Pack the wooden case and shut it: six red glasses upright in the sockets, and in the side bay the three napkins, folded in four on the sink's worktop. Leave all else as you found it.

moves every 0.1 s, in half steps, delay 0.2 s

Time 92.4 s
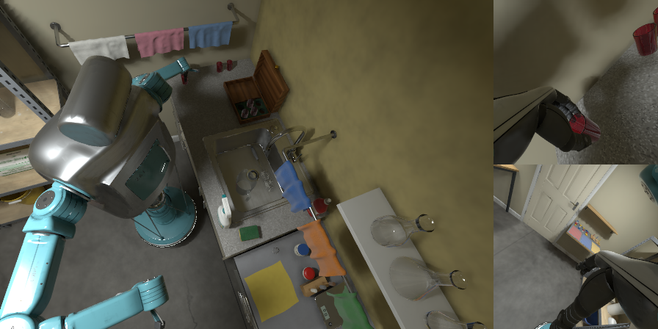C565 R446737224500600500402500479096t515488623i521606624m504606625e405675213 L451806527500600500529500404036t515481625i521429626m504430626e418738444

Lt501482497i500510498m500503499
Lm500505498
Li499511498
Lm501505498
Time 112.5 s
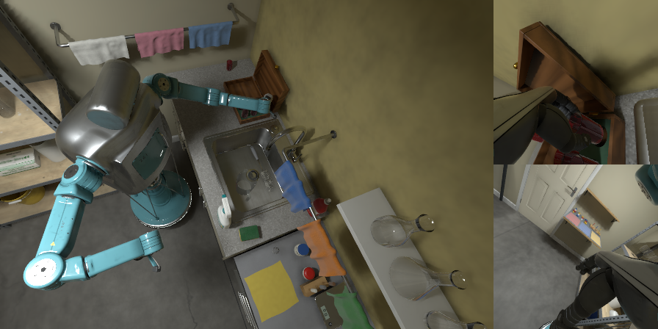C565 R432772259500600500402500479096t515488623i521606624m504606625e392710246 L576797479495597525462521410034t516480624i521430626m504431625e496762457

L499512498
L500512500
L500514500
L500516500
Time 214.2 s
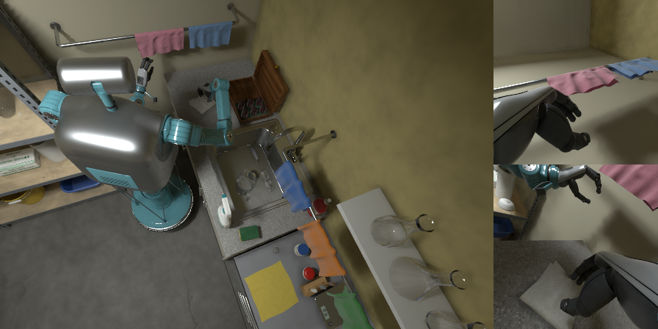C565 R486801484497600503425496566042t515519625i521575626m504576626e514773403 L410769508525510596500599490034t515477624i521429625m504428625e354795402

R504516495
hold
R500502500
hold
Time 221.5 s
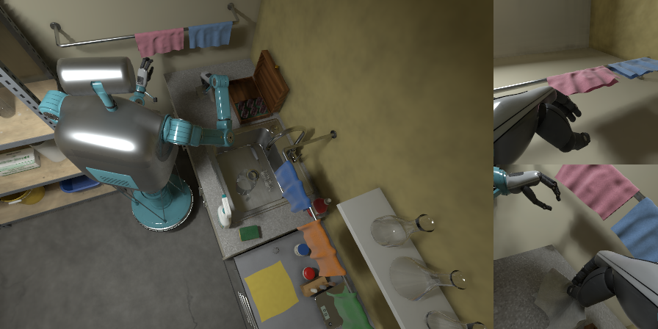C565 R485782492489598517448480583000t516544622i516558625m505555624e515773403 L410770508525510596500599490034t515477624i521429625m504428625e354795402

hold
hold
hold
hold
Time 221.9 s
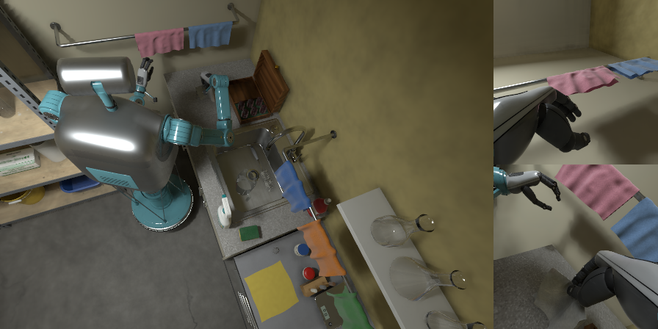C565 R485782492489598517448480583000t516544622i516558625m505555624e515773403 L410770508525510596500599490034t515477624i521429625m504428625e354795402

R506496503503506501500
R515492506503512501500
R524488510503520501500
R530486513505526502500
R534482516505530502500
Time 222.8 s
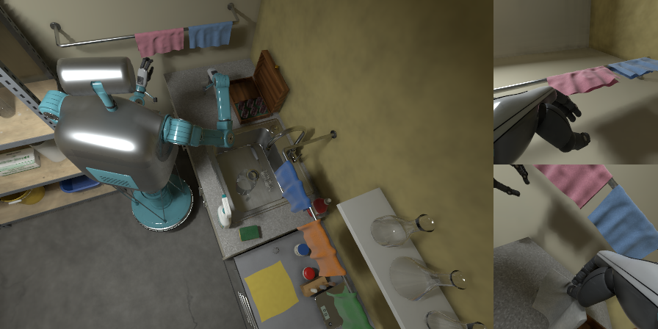C565 R494777496493597525473474593000t516544622i516558625m505555624e515774402 L410769508525510596500599490034t515477624i521429625m504428625e354795402

R540480519507534501500
R540484519507534501500
R542490518507534501500
R545496516508534498500
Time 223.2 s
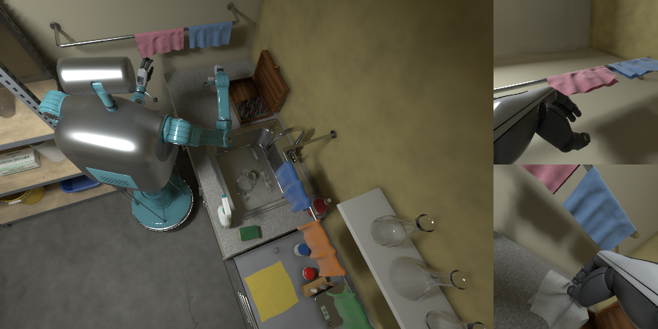C565 R503773500499595531497469595000t516544622i516558625m505555624e514774403 L410770508525510596500599490034t515477624i521429625m504428625e354795402

R545500516508532498500
R545502519509532500500
R545500519509534500500
R546500518508534498500
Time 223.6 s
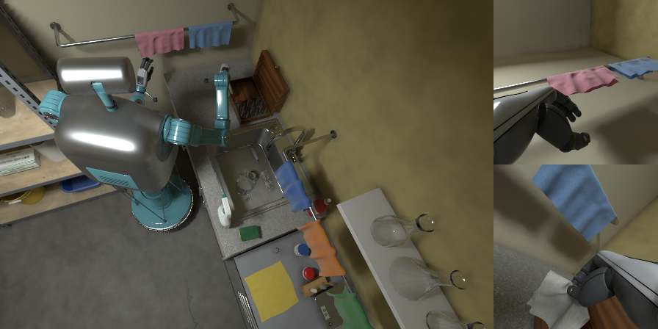C565 R515772505508593536523463590000t516544622i516558625m505555624e510776405 L410770508525510596500599490034t515477624i521429625m504428625e354795402

R546500518508534498500
R545500519508534498500
R545500519510534497500
R545502519510532497500
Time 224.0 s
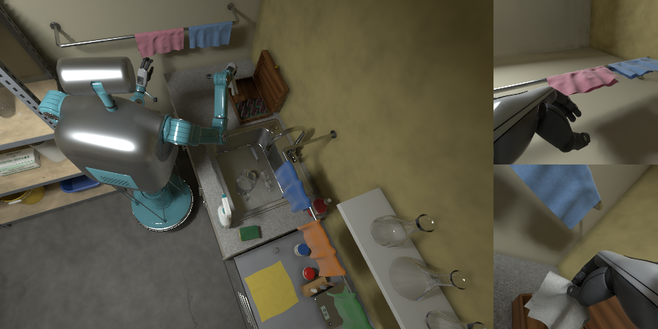C565 R524772508517591538541459581000t516544622i516558625m505555624e507776408 L410769508525510596500599490034t515477624i521429625m504428625e354795402

R544504517508530498500
R526502511504520500500
R509498504
hold
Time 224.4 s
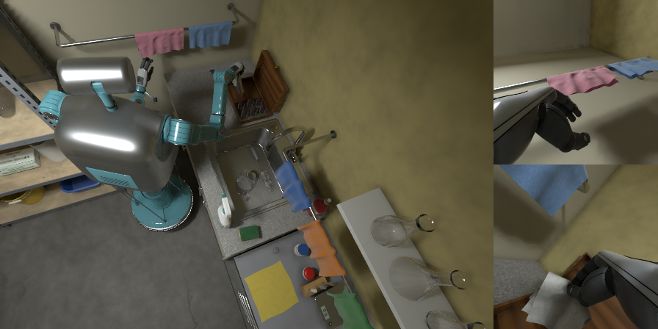C565 R533772512526589538558454568000t516544622i516558625m505555624e503776412 L410770508525510596500599490034t515477624i521429625m504428625e354795402

R500500500
hold
R512504505501508497500
R535508513504522495500
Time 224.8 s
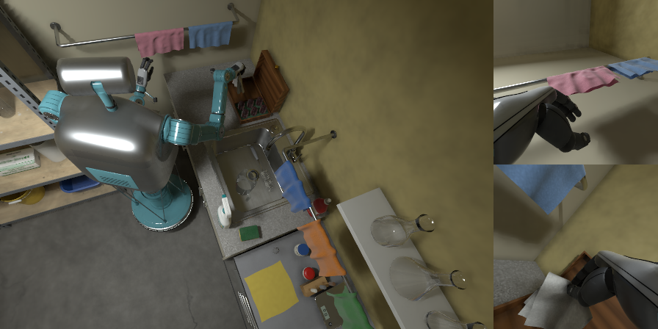C565 R533772512527589538559454567000t516544622i516558625m505555624e502776413 L410769508525510596500599490034t515477624i521429625m504428625e354795402

R550514520507530496500
R554516523509530495500t503523488
R549516523506528494500
R545514519504526495500
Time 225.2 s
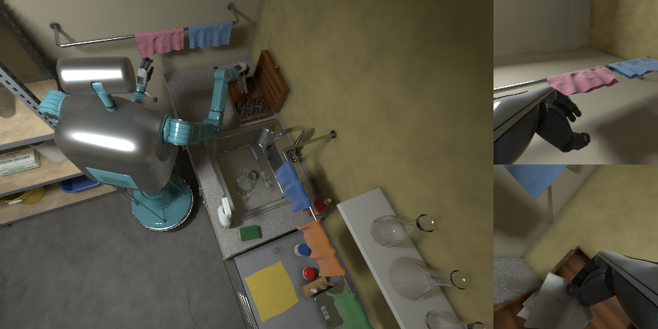C565 R541774515534587536567450555000t516544622i516558625m505555624e500775417 L410770508525510596500599490034t515477624i521429625m504428625e354795402

R537512518505522497500
R533510514505518497500
R525508511503514496500
R518506508503510496500
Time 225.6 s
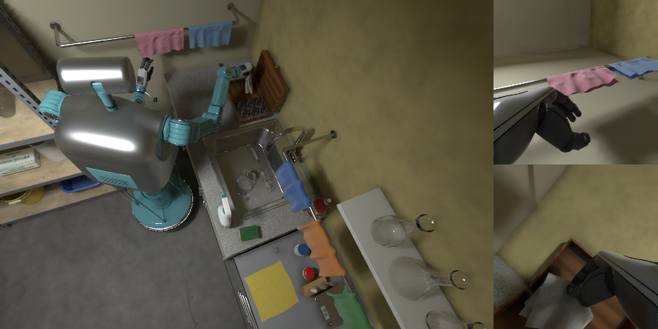C565 R551777519543584532574447541000t516544622i516558625m505555624e498771423 L410770508525510596500599490034t515477624i521429625m504428625e354795402

R510504506502506499500
hold
hold
hold
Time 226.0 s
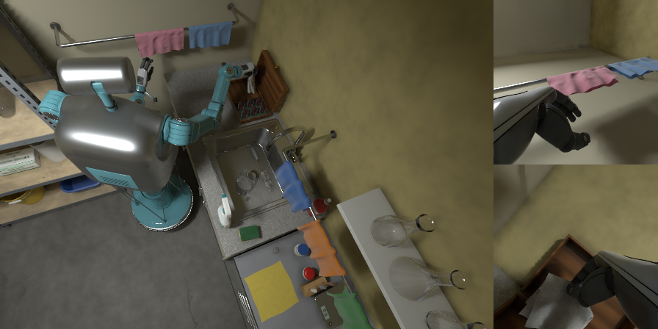C565 R554778520546583531576445535000t516544622i516558625m505555624e497768427 L410770508525510596500599490034t515477624i521429625m504428625e354795402

hold
hold
hold
hold
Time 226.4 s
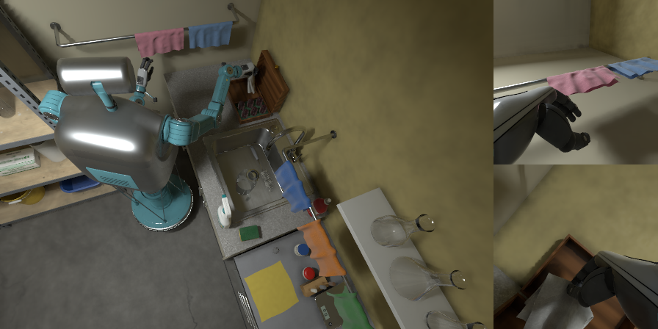C565 R554778520546583531576445535000t516544622i516558625m505555624e497767427 L410770508525510596500599490034t515477624i521429625m504428625e354795402

hold
hold
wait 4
R505508502502500499500
R511518503504500495500
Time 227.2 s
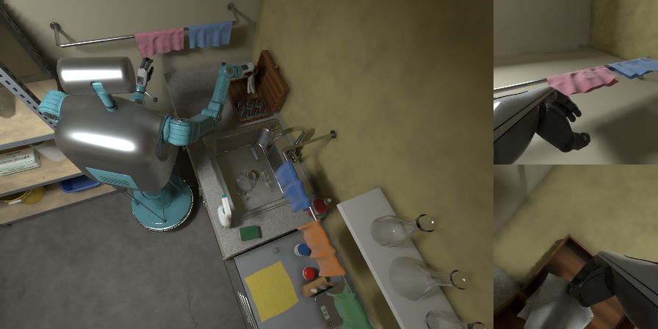C565 R554778520546583531576445535000t516544622i516558625m505555624e497767427 L410770508525510596500599490034t515477624i521429625m504428625e354795402

R513526502504502495500
R511530503504502495500
R504532503504500495500
R497534499503500496500
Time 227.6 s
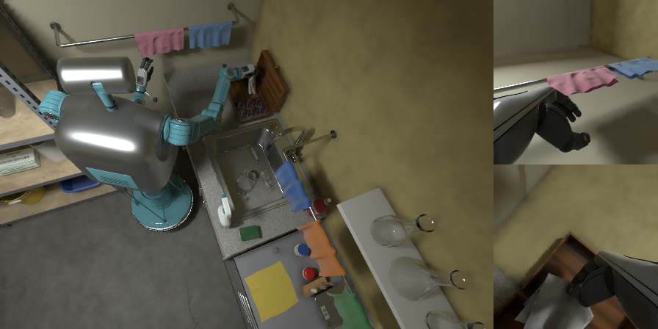C565 R556781521548582532575443534000t516544622i516558625m505555624e498768426 L410770508525510596500599490034t515477624i521429625m504428625e354795402

R490530494
R482526492498502501500
R474520489497502502500
R471514489496502505500
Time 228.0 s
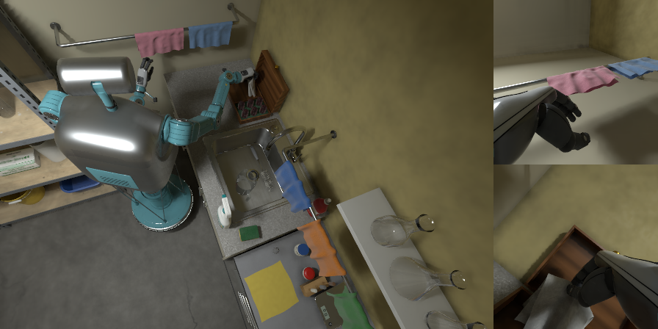C565 R556788521550580533574440532000t516544622i516558625m505555624e497770425 L410770508525510596500599490034t515477624i521429625m504428625e354795402

R471512489495502507500
R471510489493504508500
R471510489493504508500
R472510490493502508500e495506496
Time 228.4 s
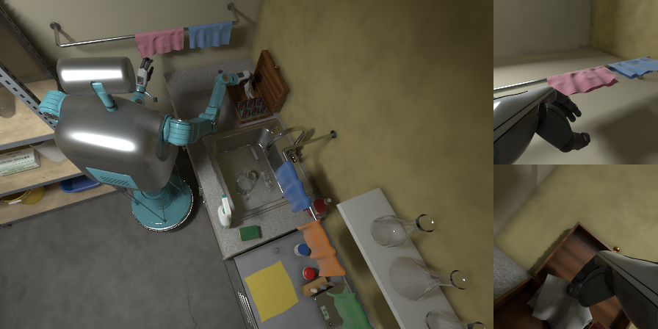C565 R550791518548582531576444533000t516544622i516558625m505555624e494773423 L410770508525510596500599490034t515477624i521429625m504428625e354795402

R483508494
hold
hold
R498500501
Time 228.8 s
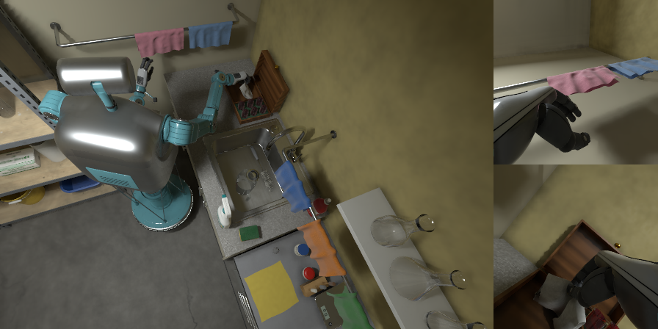C565 R545793516544586526579449534000t516544622i516558625m505555624e492774423 L410770508525510596500599490034t515477624i521429625m504428625e354795402

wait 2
R495504498499498503500
R489508497497494506500
R484512495495490507500
R483516494495490507500
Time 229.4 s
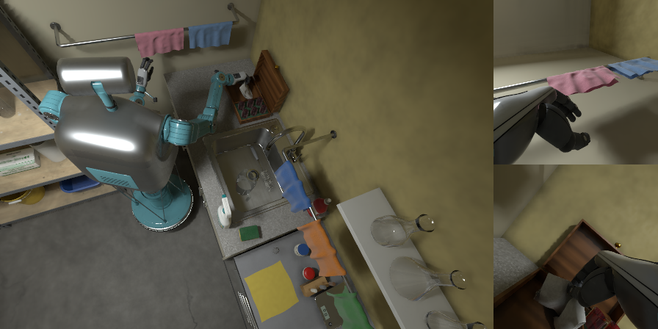C565 R544794516543586526579450535000t516544622i516558625m505555624e492774422 L410770508525510596500599490034t515477624i521429625m504428625e354795402

R484518495493490508500
R485518497491488509500
R485518497491488509500
R486520496491490509500
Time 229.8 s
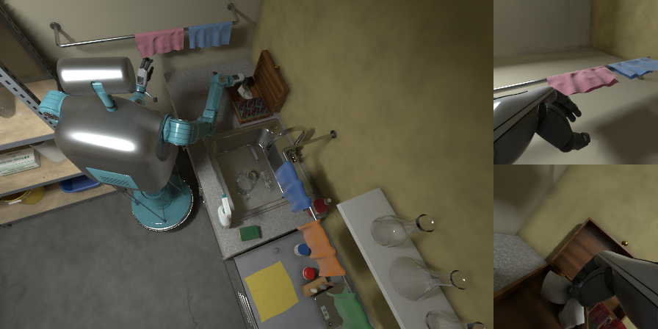C565 R540797515536590525579456542000t516544622i516558625m505555624e492776420 L410770508525510596500599490034t515477624i521429625m504428625e354795402

R489522497490492510500
R490522499490492510500
R490522499490492510500
R492522498490492510500
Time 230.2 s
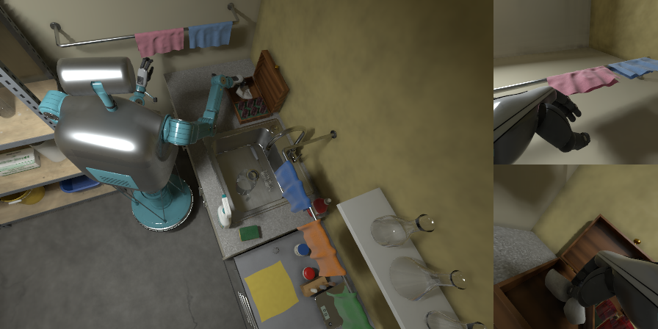C565 R537801514528594522578465551000t516544622i516558625m505555624e492777419 L410769508525510596500599490034t515477624i521429625m504428625e354795402

R495522498491494509500
R496520500493496508500
R496516500493496508500
R498512501
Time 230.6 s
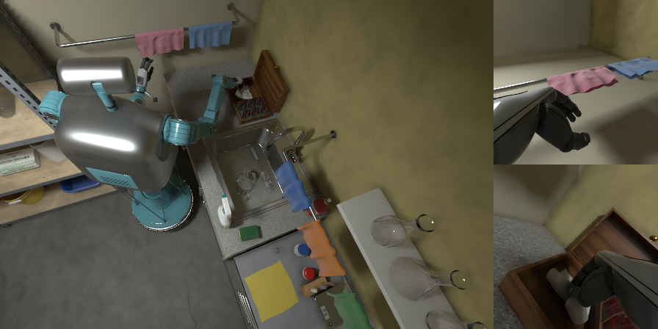C565 R535806514520597516578474557000t516544622i516558625m505555624e493776420 L410769508525510596500599490034t515477624i521429625m504428625e354795402

R500506500497498502500
R500502500
hold
hold
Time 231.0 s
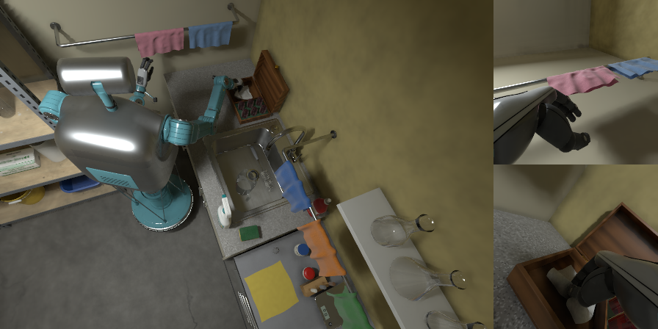C565 R534809514516598513577479560000t516544622i516558625m505555624e493775421 L410770508525510596500599490034t515477624i521429625m504428625e354795402

R496502497497504504500
R494504497497508506500
R491504496494512510500
R491502496492514511500t503523489i503478491e503484517
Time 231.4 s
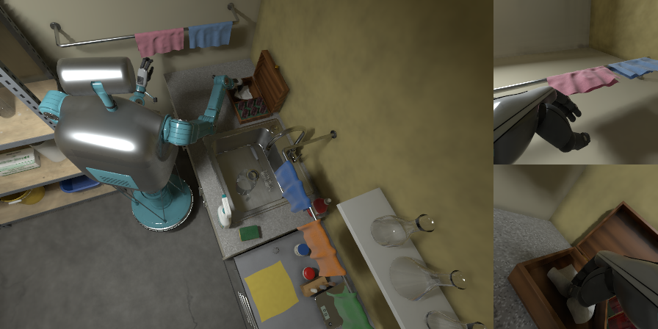C565 R534809513514598511579482558000t516544622i516558625m505555624e493775422 L410769508525510596500599490034t515477624i521429625m504428625e354795402

R494498497492512511500t501514494i503484494m500496498
R496498497492510511500t499498500i502496498m500505500
R498498501494508510500t497485502i499506499m499511501
R501496502497506506500t497483503i501508500m500512502
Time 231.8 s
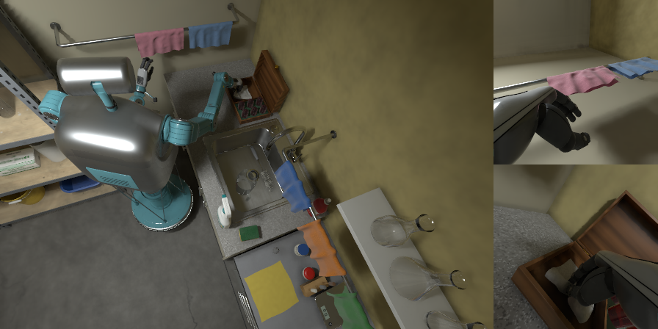C565 R532810512508600506585490552000t518544622i521558626m505554624e493772424 L410769508525510596500599490034t515477624i521429625m504428625e354795402

R503492501497502504500t498484503i501509501
R503494501497500504500t499493501i500504501m500503501
R503492501t500499500
R500490500m500499500
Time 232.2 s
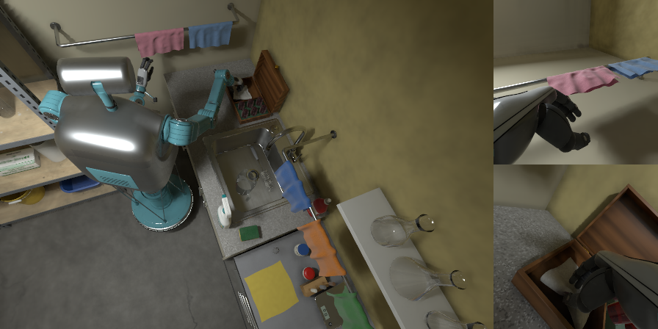C565 R532809512504600503587496550023t515528625i521565625m504566625e493770427 L410770508525510596500599490034t515477624i521429625m504428625e354795402

R497484499501500497500
R496478497
R494472497502498495500
R491464496505496493500
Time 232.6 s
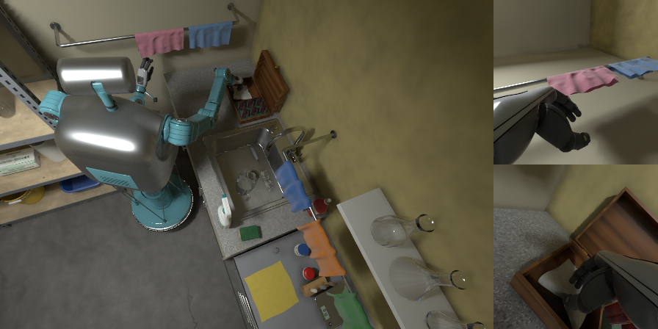C565 R532806512504600503587495550022t515528624i521566626m504565626e493769428 L410770508525510596500599490034t515477624i521429625m504428625e354795402

R485458494508492489500
R481452490510488485500t500499500i500501500m500501500
R473446488511482483500
R466444484513478482500t500498500i500502500m500503500
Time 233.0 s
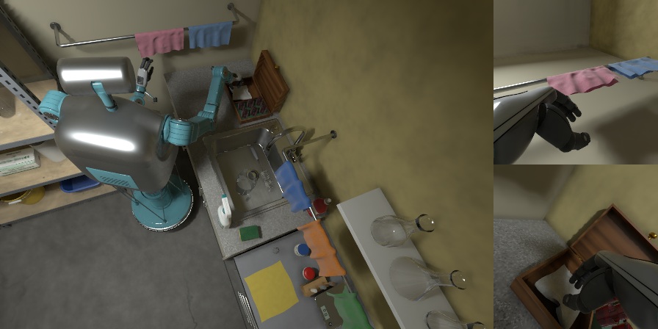C565 R530798511510599507584488553022t515528624i521566626m504565626e493771425 L410770508525510596500599490034t515477624i521429625m504428625e354795402

R461448483514474481500t500498500i500502500
R457454480515474482500
R457462480515474485500t500498500i500502500m500502500
R457472480514476488500
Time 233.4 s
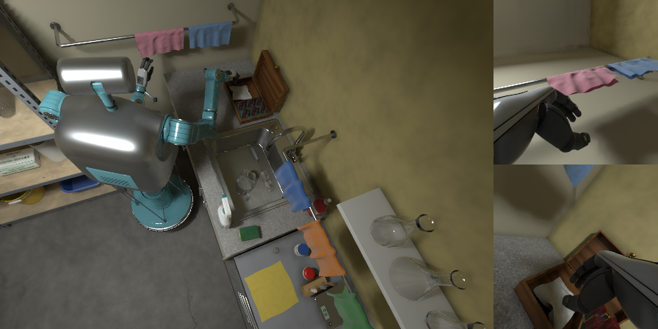C565 R523786508521596520571471564026t515526624i521568626m504568626e493778418 L410770508525510596500599490034t515477624i521429625m504428625e354795402

R463482484510482490500
R474488487508488493500e508510477
R487494493e508502489
hold
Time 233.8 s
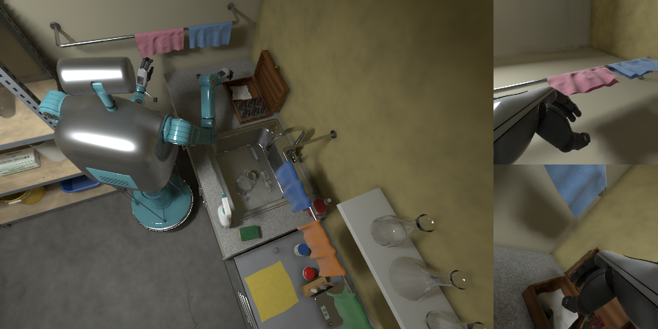C565 R514780505526591532558459571029t515525624i521569626m504569626e494783409 L410769508525510596500599490034t515477624i521429625m504428625e354795402

hold
hold
R494496497505496497500
R485488490510492492500t500499500i500501500m500501500
R474480482513488490500
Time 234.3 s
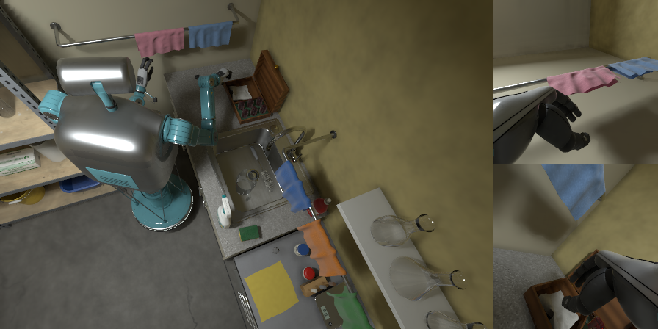C565 R513780505526591534556458571029t515525624i521569626m504569626e495783408 L410770508525510596500599490034t515477624i521429625m504428625e354795402

R467472477519484489500t500498500
R462470473523480487500i500501500
R458468470525478484500i500501500m500501500
R457466471525478484500
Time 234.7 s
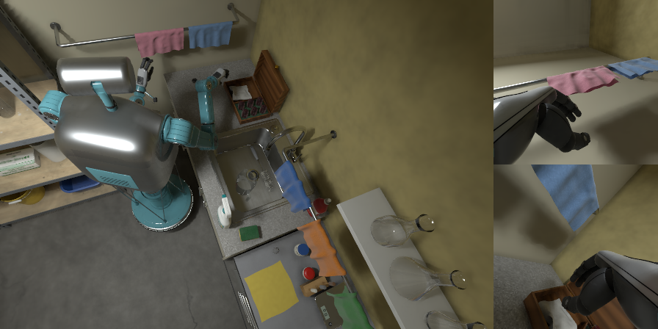C565 R509776502528585545547447571031t515524624i521570626m504570626e495786401 L410770508525510596500599490034t515477624i521429625m504428625e354795402

R455466472526478485500
R458470478526476490500
R460474481527474494500
R463478484523474496500
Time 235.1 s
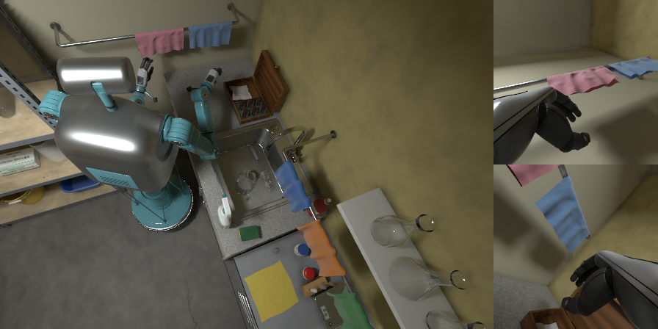C565 R499768496528572564529430565033t514523624i521571626m504571626e497788390 L410770508525510596500599490034t515477624i521429625m504428625e354795402

R467480486521474497500
R471484489518478499500
R476486490515482498500
R483490494512486498500
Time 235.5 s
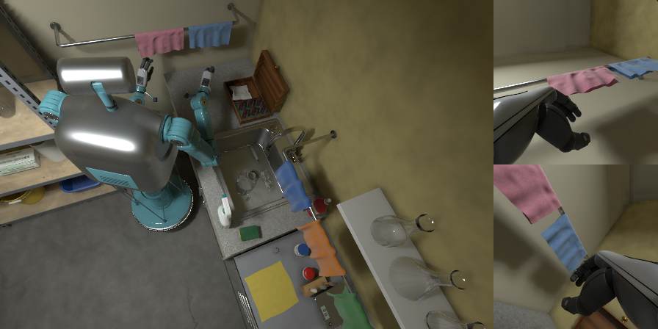C565 R491762493517558580515419556033t514523624i521571626m504571626e500788380 L410769508525510596500599490034t515477624i521429625m504428625e354795402

R488494495509490500500
hold
hold
R500500500
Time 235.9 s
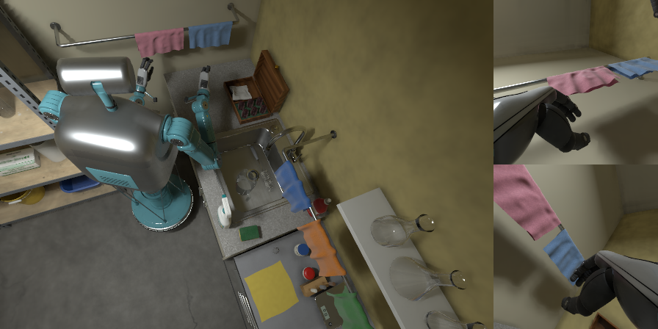C565 R487760492509550586509414550033t514523624i521571626m504571626e501788376 L410770508525510596500599490034t515477624i521429625m504428625e354795402

hold
R498500501
R494498501502498499500
R487496501506498499500
R486498499506498499500
R490500499504498500500
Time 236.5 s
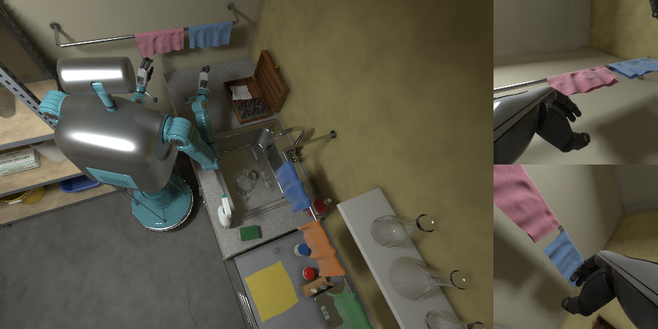C565 R486759492508550586508413549033t514523624i521571626m504571626e501788376 L410770508525510596500599490034t515477624i521429625m504428625e354795402

R497500499
hold
hold
hold
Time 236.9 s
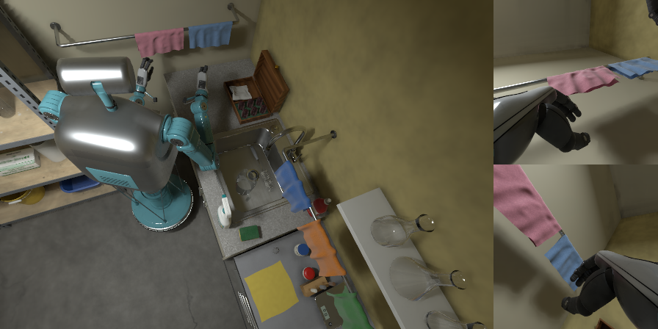C565 R484759492507547588507412546033t514523624i521571626m504571626e499789375 L410770508525510596500599490034t515477624i521429625m504428625e354795402

R496500500500498500500
R488504500499494498500e494502501
R476508502499490494500e488506500
R464510502500486491500e484506500
R453508498502482492500e482506496
R445508496504480491500e476508495
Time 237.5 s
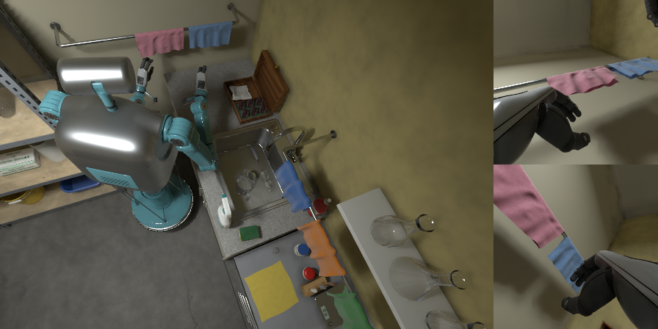C565 R481760492504547588504412547033t514523624i521571626m504571626e497790375 L410770508525510596500599490034t515477624i521429625m504428625e354795402

R440504495509478491500e474510494
R438496491513478490500e472510495
R441488489518480492500e468510492
R448480488524484494500e467510493
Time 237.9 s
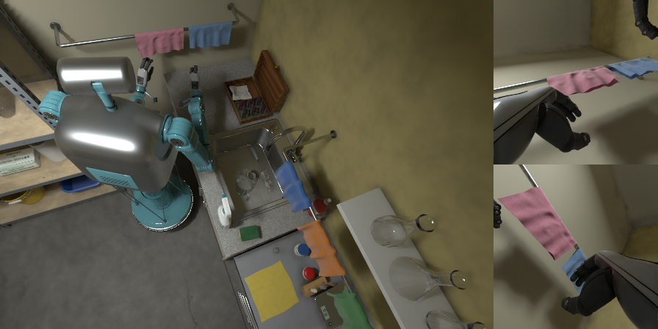C565 R470761491495544590491410543033t514523624i521571626m504571626e492792375 L410770508525510596500599490034t515477624i521429625m504428625e354795402

R458474487529492498500e464508493
R470470487530500501500e464508493
R484470488530508504500
R500472491526516506500e462506494
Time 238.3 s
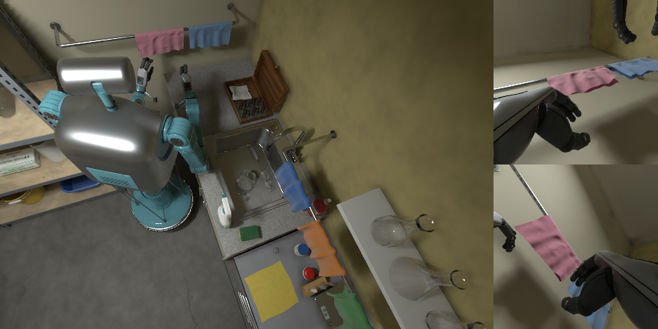C565 R458757489487529595483405527033t514523624i521571626m504571626e485794373 L410770508525510596500599490034t515477624i521429625m504428625e354795402

R512478493521522509500e462504494
R525488495515528510500e462502494
R530498497509532511500e465502494
R531504499501532511500e468502495
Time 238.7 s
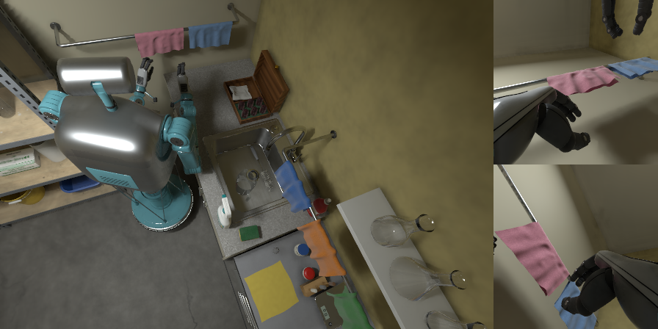C565 R458750487496510599490401509033t515523624i521571626m504571626e477795372 L410769508525510596500599490034t515477624i521429625m504428625e354795402

R530512500497528511500e470502496
R527518499495526507500e475500496
R522520499492522507500e477500496
R518518499492516507500e483498498
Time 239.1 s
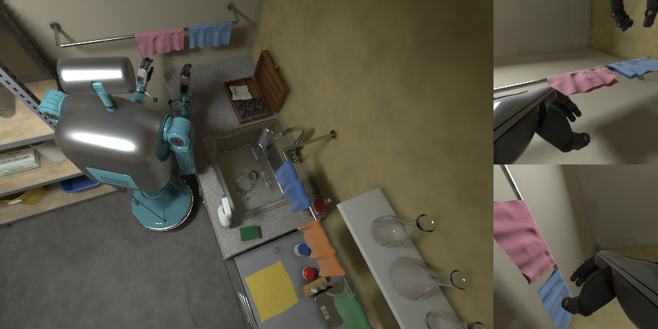C565 R465751487517508598500400508033t515523624i521571626m504571626e470795371 L410770508525510596500599490034t515477624i521429625m504428625e354795402

R512512500496510505500e487498498
R505506502498506501500e493500499
Re497500499
hold
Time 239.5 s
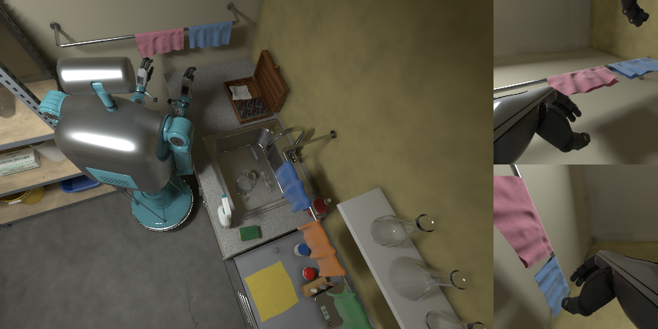C565 R469754486528513595505401512033t515523624i521571626m504571626e467795370 L410769508525510596500599490034t515477624i521429625m504428625e354795402

hold
hold
R496500505504496500500 L499500498504500500500
R492498511511492499500 L498500497512498500500
R488498520516488496500 L497500495519498501500
